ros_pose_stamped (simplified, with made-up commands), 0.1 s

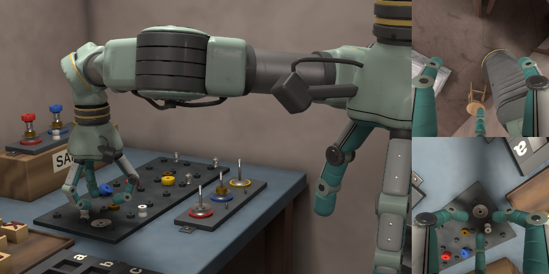R 381 -590 53, -1 0 -100, 75 -67 0, 46, tips 0 -31 133, 27 16 132, -27 16 133. L 444 86 259, 0 0 -100, 0 -100 0, 142, tips 0 82 147, 71 -41 147, -71 -41 147. Base. Camera 826 362 468, -56 -78 -28, -81 59 -2
right_pose: {position: {x: 0.3807, y: -0.5905, z: 0.0529}, orientation: {x: -0.913, y: -0.409, z: 0.002, w: 0.001}}
right_gripper: {position: 0.0464}
right_thumb: {thumb_x: 0.0000, thumb_y: -0.0314, thumb_z: 0.1326}
right_index: {index_x: 0.0268, index_y: 0.0155, index_z: 0.1325}
right_middle: {middle_x: -0.0271, middle_y: 0.0155, middle_z: 0.1327}
left_pose: {position: {x: 0.4443, y: 0.0865, z: 0.2585}, orientation: {x: 1.000, y: 0.001, z: -0.001, w: 0.000}}
left_gripper: {position: 0.1421}
left_thumb: {thumb_x: 0.0000, thumb_y: 0.0820, thumb_z: 0.1466}
left_index: {index_x: 0.0711, index_y: -0.0410, index_z: 0.1465}
left_middle: {middle_x: -0.0711, middle_y: -0.0410, middle_z: 0.1465}
base: {forward: 0.0000, left: 0.0000, turn_left: 0.000}

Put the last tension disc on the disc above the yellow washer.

right_pose: {position: {x: 0.3773, y: -0.5913, z: 0.0331}, orientation: {x: -0.913, y: -0.409, z: 0.002, w: 0.001}}
right_gripper: {position: 0.0499}
right_thumb: {thumb_x: 0.0000, thumb_y: -0.0330, thumb_z: 0.1334}
right_index: {index_x: 0.0285, index_y: 0.0164, index_z: 0.1333}
right_middle: {middle_x: -0.0288, middle_y: 0.0164, middle_z: 0.1335}
left_pose: {position: {x: 0.4443, y: 0.0865, z: 0.2584}, orientation: {x: 1.000, y: 0.001, z: -0.001, w: 0.001}}
base: {forward: 0.0001, left: 0.0000, turn_left: 0.000}
